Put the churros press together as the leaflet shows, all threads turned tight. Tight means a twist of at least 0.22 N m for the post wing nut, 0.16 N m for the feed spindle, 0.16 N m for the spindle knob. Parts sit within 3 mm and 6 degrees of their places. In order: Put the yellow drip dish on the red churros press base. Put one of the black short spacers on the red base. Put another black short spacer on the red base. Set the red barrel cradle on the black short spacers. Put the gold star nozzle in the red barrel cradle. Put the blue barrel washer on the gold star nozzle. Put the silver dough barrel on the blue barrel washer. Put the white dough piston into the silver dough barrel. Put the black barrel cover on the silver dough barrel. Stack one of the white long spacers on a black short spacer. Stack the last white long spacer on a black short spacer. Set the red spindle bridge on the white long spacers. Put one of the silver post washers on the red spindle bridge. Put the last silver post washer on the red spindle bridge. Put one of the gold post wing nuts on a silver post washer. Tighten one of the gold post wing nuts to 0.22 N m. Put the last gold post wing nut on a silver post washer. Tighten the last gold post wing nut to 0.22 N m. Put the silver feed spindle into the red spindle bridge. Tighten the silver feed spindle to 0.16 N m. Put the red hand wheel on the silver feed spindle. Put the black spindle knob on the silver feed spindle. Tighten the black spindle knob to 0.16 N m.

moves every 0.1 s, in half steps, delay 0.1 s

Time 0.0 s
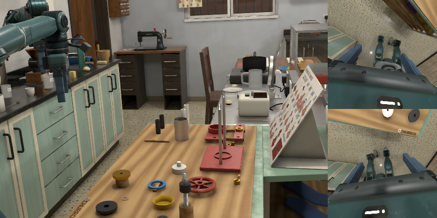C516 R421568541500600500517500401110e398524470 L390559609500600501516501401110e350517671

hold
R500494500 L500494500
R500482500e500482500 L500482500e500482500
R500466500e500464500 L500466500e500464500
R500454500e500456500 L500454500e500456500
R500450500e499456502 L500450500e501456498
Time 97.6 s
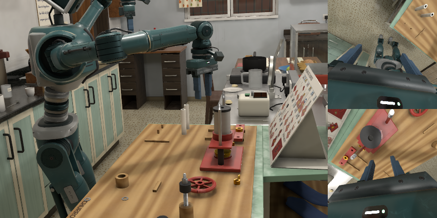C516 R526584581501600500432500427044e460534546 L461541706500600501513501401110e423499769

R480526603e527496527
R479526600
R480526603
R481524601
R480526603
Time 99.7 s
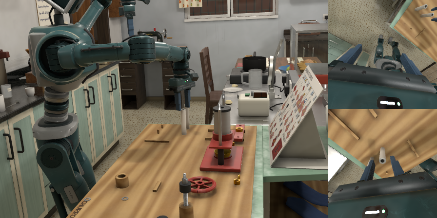C516 R513613642500600501432501427044e480543576 L461541706500600501513501401110e423499769

R500524500
R500512500
hold
hold
R500500500500500500465
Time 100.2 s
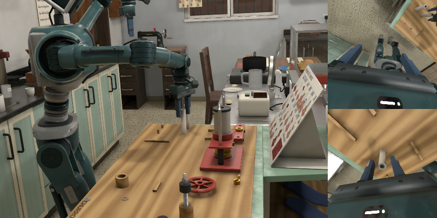C516 R513617642500600501432501427044e480544576 L461541706500600501513501401110e423499769

hold
hold
hold
hold
hold
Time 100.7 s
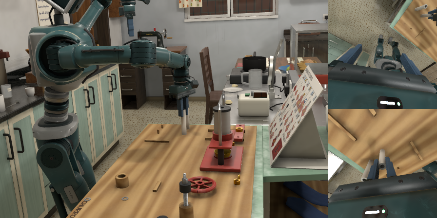C516 R513617642500600501432501427018e480544576 L461541706500600501513501401110e423499769

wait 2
R500474500
R500448500
R500434500
R502432496499502502500
R515428476500506500500
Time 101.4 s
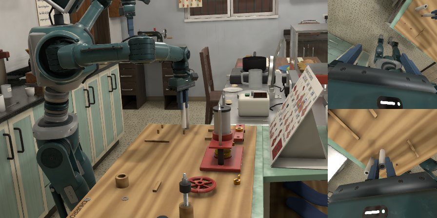C516 R513606642501600501431501427018e480538575 L461541706500600501513501401110e423499769

R528426453500508500500e485462476
R535430437500508500500
R538438429500508500500
R542440425500508500500
R542440425497508501500
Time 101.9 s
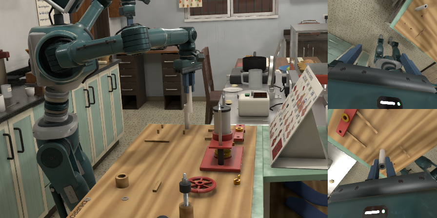C516 R522587627500600501426501432018e475531566 L461541706500600501513501401110e423499769

R542440425497510501500
R542440427500510500500
R542438425500508500500
R542438425498508499500
R544440426498508499500
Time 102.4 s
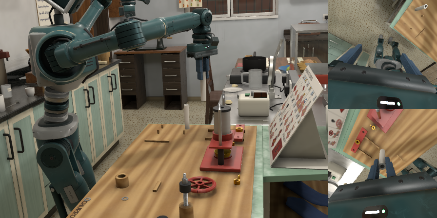C516 R534571607500600501421501439018e472526565 L461541706500600501513501401110e423499769

R543442427498508499500
R542440425500510500500
R540450430500510500500
R529484450499508497500
R516518474499506497500
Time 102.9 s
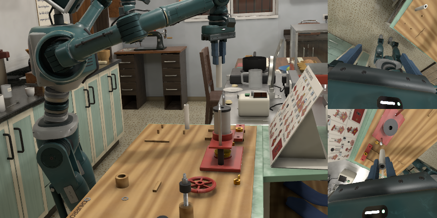C516 R545556588500600502416501446018e475522572 L461541706500600501513501401110e423499769

R508522488
hold
hold
hold
hold
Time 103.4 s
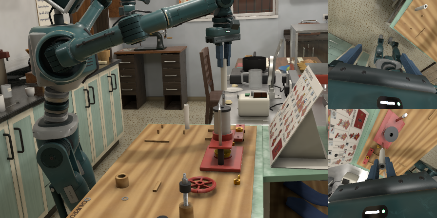C516 R547559585501600502415501447018e475524571 L461541706500600501513501401110e423499769

hold
R499510502498500499500
R498518504497500501500
R499520502
R499514502
